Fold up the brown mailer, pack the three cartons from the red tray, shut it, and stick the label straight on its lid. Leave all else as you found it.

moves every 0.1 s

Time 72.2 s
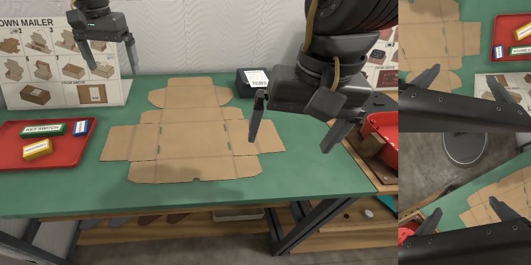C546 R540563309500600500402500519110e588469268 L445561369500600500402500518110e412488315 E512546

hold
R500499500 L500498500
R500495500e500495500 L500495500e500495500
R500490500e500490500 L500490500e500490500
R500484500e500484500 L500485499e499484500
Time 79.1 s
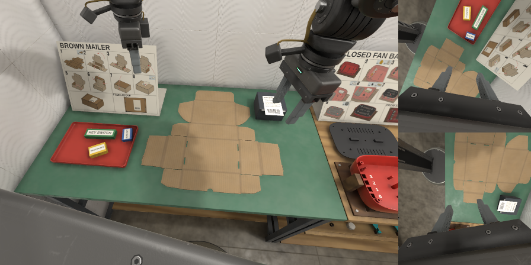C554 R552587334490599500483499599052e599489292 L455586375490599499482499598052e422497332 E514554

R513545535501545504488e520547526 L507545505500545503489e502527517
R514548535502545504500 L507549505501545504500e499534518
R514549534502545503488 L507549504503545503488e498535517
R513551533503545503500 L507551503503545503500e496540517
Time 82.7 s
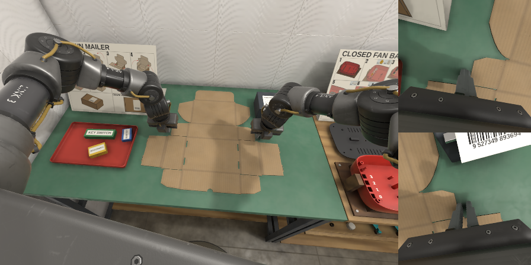C554 R565671373502597526600500493010e592566315 L466671380502597525600499493000e420564346 E514554

hold
hold
hold
R500499500
R500498500 L500499499501500501500
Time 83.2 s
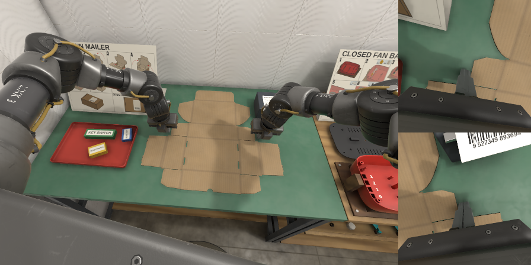C554 R565671373502597526600500493000e592566315 L466671380502597525600499493000e420564345 E514554

R500499499 L500500498
L500501499
R500502499 L500502499
R500502500 L500502500
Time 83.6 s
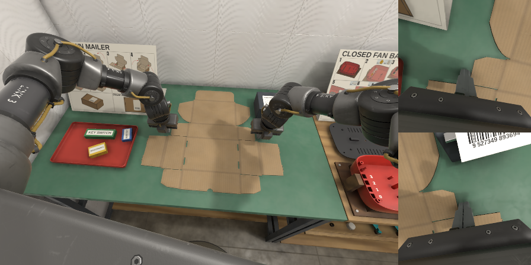C554 R565671373502597526600500493000e592566315 L466671380501597526600500493000e420564346 E514554

hold
hold
hold
R496501501 L504502499
R493502501 L507503499
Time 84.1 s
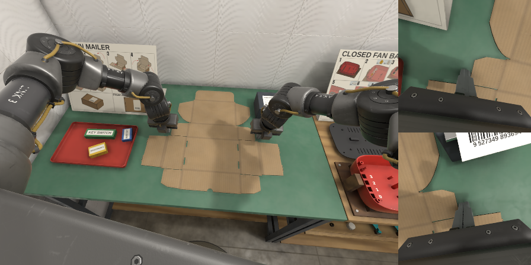C554 R565671373502597526600500493000e592567315 L466671380501596526600501493000e420564346 E514554

R491502501 L510503499
R492502501 L510502499
R495501501 L509501499
R497498501 L507499500
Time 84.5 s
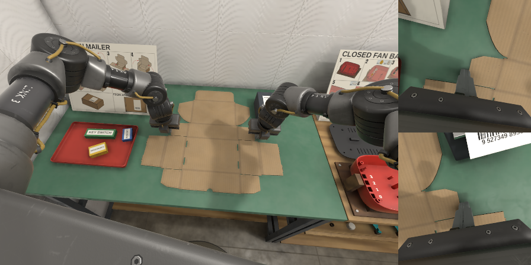C554 R563671373503597526600499493000e590567315 L468671380500597526600502494000e423564346 E514554

R496491501 L507492500
R494483501 L507484500
R490477501 L509477499
R490478500 L510477498
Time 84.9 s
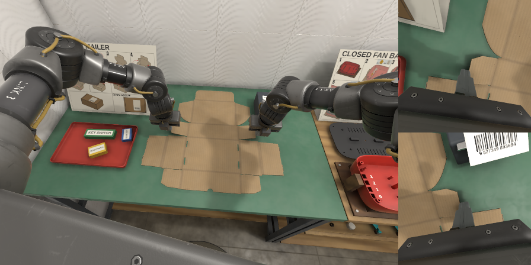C554 R562665373503597526600499493000e591563316 L469665379500597526600502494000e422561346 E514554

R497487500 L502486500
R508500500 L493500501
R512516500 L489516502
R508525500 L492525501
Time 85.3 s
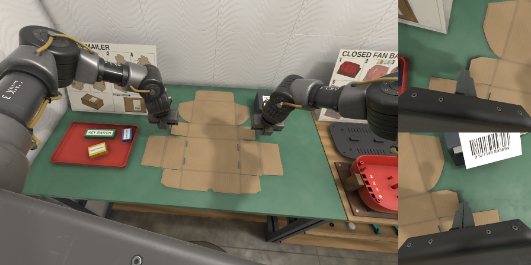C554 R564666373502597525600500493000e593562315 L467666380501597526600500493000e420560346 E514554

R498521499 L501520499
R491508501 L509508499
R490496501 L510497498
R492489500 L508490499
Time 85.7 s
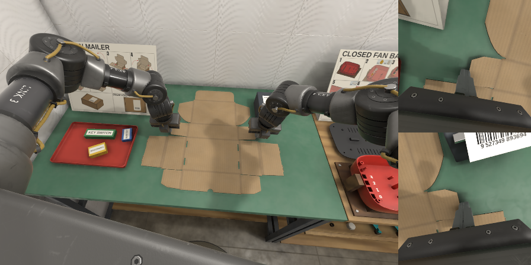C554 R563669373503597525600499493000e591566315 L468669379501597526600501494000e422564346 E514554

R489482500 L511482499500500499500e505486503
R486478501 L515477499
R481477502 L519476498
R477480502 L523479498
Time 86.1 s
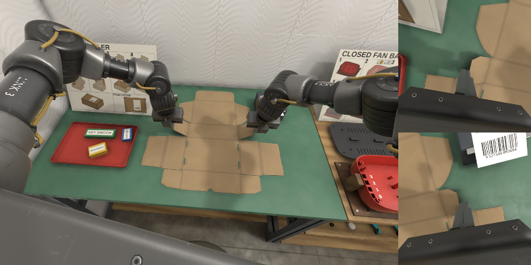C554 R558660374503597526600499493000e590561317 L472660380500597526600501494000e424558347 E514554

R472487502 L528487498
R469494502 L532494497
R468498503 L533498498
R469498504 L532498498
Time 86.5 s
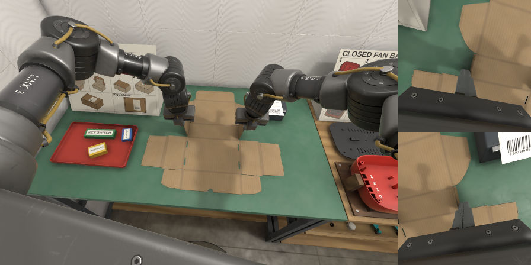C554 R546657374502597525600500493000e583559318 L484657378501597526600500494000e432557348 E514554

R470504502 L529504497
R474511501 L525511497
R480517501 L519518498
R487521501 L513521499
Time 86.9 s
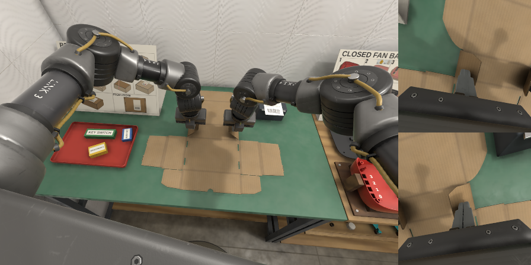C554 R537662375502597526600500493000e573563319 L494662378501597526600500494000e443560349 E514554

R493522501 L507522500
R498519500 L503518500
R500511500 L500511500
R501502500 L499502500
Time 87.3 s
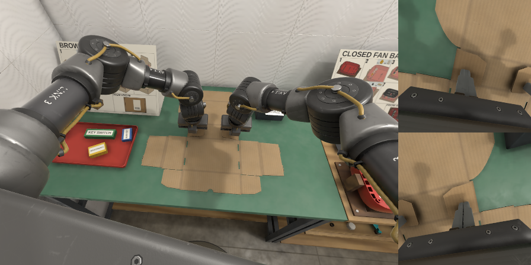C554 R536668375502597526600500493000e569569318 L495668378501597526600500494000e445566347 E514554

R502486500e506486502 L498487500e497487502
R506473500e513474503 L495473500
R514465498 L487464500
R522464494 L477464498
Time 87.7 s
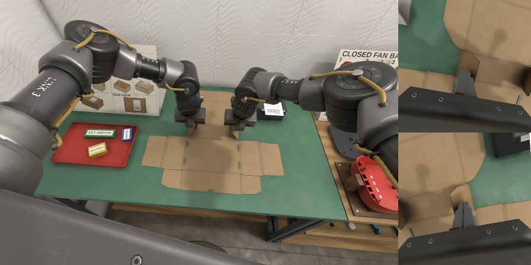C554 R539658375502597526600500493000e573561319 L491658377501597526600500494000e442559348 E514554

R528470486499500500500 L469470491498500500500
R529479476497500501500 L467479481497500500500
R529488465495500501500 L466489471495500501500
R527494459494500501500 L467495464494500501500
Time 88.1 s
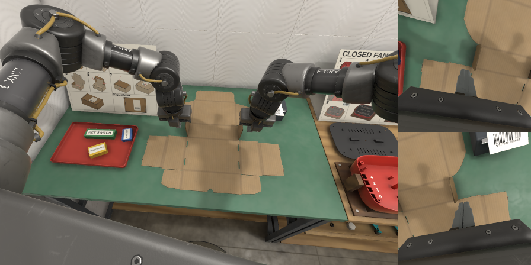C554 R551650364501598522600500493000e590552317 L479650369501598522600500494000e428551348 E514554

R524500453493500500500 L469500458493500501500
R520504451493500500500 L472503454493500501500
R515507449493500500500 L476507452493500501500e480502496
R513509449493500501500 L479509452493500501500
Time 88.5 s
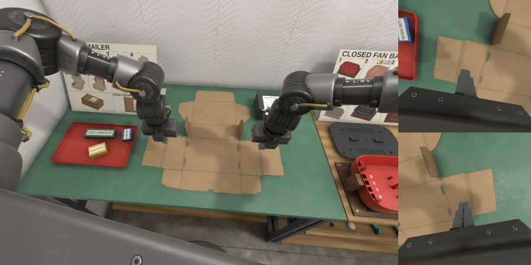C554 R559652345501599513600500493000e603551313 L468652351501599513600500493000e416552346 E514554

R513510448492500501500 L480510451492500501500
R512512449492500501500e519507490 L481511452492500501500
R508519453492500500500e512512493 L484518455492500501500
R503525461493500500500e507519495 L489525462493500500500
